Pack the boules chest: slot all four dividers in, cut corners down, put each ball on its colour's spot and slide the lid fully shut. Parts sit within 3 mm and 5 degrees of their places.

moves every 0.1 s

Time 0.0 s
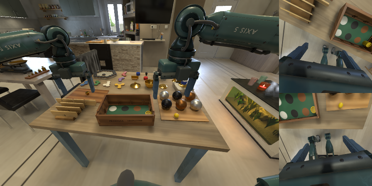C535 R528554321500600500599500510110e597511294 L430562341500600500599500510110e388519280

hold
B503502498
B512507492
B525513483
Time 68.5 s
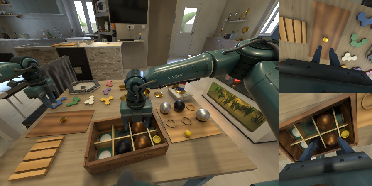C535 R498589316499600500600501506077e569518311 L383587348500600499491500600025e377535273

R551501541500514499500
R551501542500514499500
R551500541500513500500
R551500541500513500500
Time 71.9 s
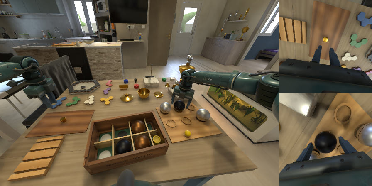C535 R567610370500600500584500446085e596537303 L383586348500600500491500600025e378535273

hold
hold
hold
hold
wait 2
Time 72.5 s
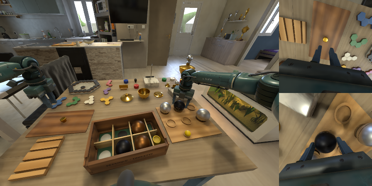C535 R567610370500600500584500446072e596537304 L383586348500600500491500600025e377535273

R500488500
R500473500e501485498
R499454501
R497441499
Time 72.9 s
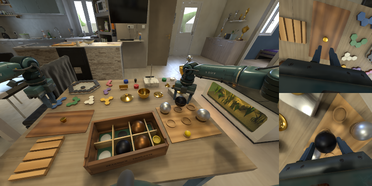C535 R566598370500600500584500446072e597533302 L383587348500600499491500600025e377535273

R488441494500497500500
R476450488500494500500
R461470480500490500500
R451487474500488500500e492487501
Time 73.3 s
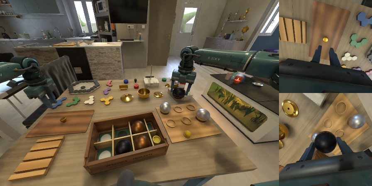C535 R554581364500600500590500456072e596524301 L383587348500600499491501600025e377535273

R446497470500487500500e489491504
R445497471500487501500e486493506
R446497471500486501500e482493508
R446498471500486500500e478493509
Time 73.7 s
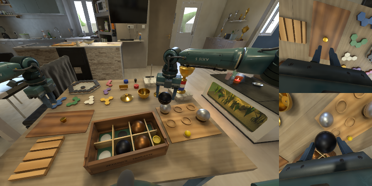C535 R534581353500600500596500472072e590521303 L383587348500600499491501600025e377535273

R446498471500487500500e474494510
R446498471500487500500e469494511
R447497471500487500500e467494510
R446498471500487501500e464496510
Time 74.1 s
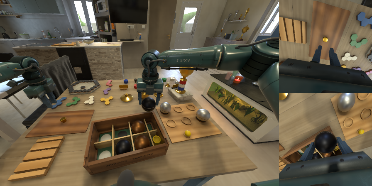C535 R507581339501600500600499494072e577518308 L383586348500600499491501600025e377535273

R446498471500486501500e461496508
R447498471500486500500e458495506
R448498472500487500500e456499505
R451500474500488500500e457501503
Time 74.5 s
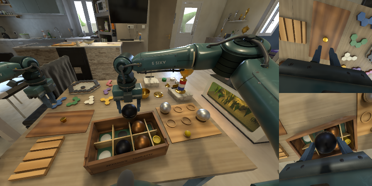C535 R484581327500600500599500515072e560517311 L383586348500600499491500600025e378535273

R463506480500491500500e467502501
R477509487500494501500e479502500
R489506494
hold
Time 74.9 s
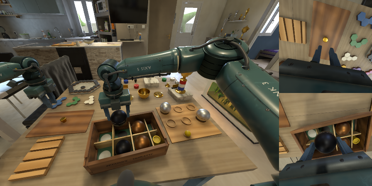C535 R475584323500600500598500522072e549518312 L383587348500600499491501600025e378535273

hold
hold
hold
R501507501
R502518501499500500500
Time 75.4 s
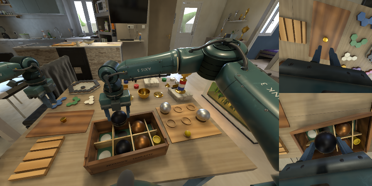C535 R475587323500600500598500522072e549519312 L383586348500600500491500600025e378535273

R502529501
R501532501
R500531499
R500527499
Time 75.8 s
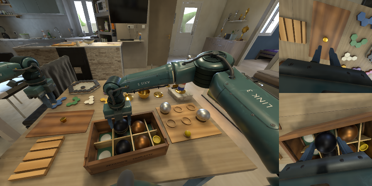C535 R476601323500600499598500522072e548526314 L383587348500600499491500600025e378535273

R500521499
R500514500
R500506500
hold
